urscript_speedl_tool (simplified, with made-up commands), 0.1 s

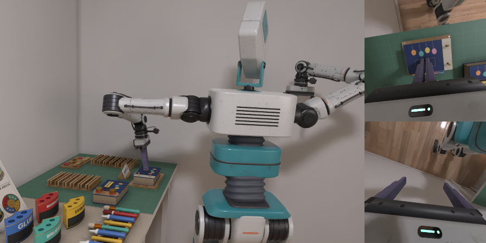R 601 186 1358, 0 100 0, -100 0 -7, 128. L -158 497 1338, 18 98 -4, -14 -1 -99, 5. Base. Camera 561, 1 17 98, 100 -6 0

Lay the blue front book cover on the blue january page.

right: speedl(in_tool([0.000, 0.000, 0.000, 0.00, 0.00, 0.00]), a=5)
right: rq_move(0)
left: speedl(in_tool([0.000, 0.000, 0.000, 0.00, 0.00, 0.00]), a=5)
left: rq_move(212)
set_base([0.000, 0.000, 0.00])
